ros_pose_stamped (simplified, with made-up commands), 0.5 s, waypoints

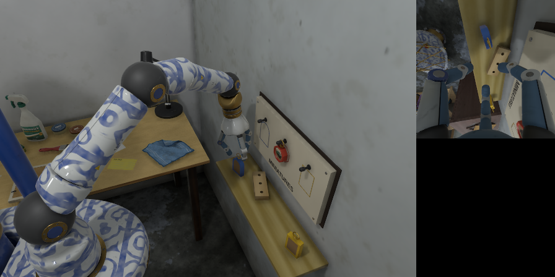R 511 376 143, 15 -10 -98, 94 -28 17, 52, tips 0 -34 146, 29 17 147, -29 17 147. Base. Camera 395 -403 820, 1 79 -62, 100 -5 -4
pose: {position: {x: 0.5105, y: 0.3758, z: 0.1428}, orientation: {x: 0.800, y: 0.594, z: 0.032, w: 0.085}}
gripper: {position: 0.0517}
thumb: {thumb_x: 0.0000, thumb_y: -0.0339, thumb_z: 0.1464}
index: {index_x: 0.0294, index_y: 0.0170, index_z: 0.1466}
middle: {middle_x: -0.0289, middle_y: 0.0172, middle_z: 0.1466}
base: {forward: 0.0000, left: 0.0000, turn_left: 0.000}

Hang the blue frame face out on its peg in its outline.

pose: {position: {x: 0.5056, y: 0.4281, z: 0.1034}, orientation: {x: 0.861, y: 0.501, z: -0.003, w: 0.091}}
gripper: {position: 0.0518}
thumb: {thumb_x: 0.0000, thumb_y: -0.0338, thumb_z: 0.1465}
index: {index_x: 0.0293, index_y: 0.0170, index_z: 0.1467}
middle: {middle_x: -0.0291, middle_y: 0.0174, middle_z: 0.1467}
base: {forward: 0.0001, left: 0.0000, turn_left: 0.000}
